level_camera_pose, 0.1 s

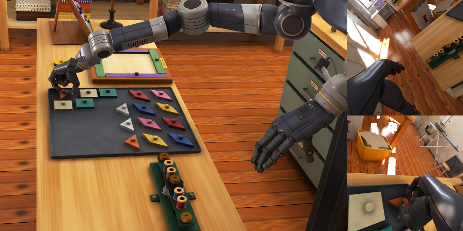R -277 815 1539, -5 100 3, -89 -6 45, 9, tips 18 30 106, 18 65 107, 6 44 74, -10 40 66, -22 39 59. L 281 576 889, 0 100 0, 97 0 23, 96, tips 15 12 123, 21 -106 124, 4 -106 125, -13 -107 122, -28 -104 102. Base. Camera 827, 5 49 87, 99 -10 0
R431704635495600503411494545009t500500500i500500500m500500500r500500500l500500500 L570644472500600500597500523096t500500500i500500500m500500500r500500500l500500500 B500500500

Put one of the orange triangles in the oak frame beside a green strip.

R431704635495600503411494545010t500499500l501500499
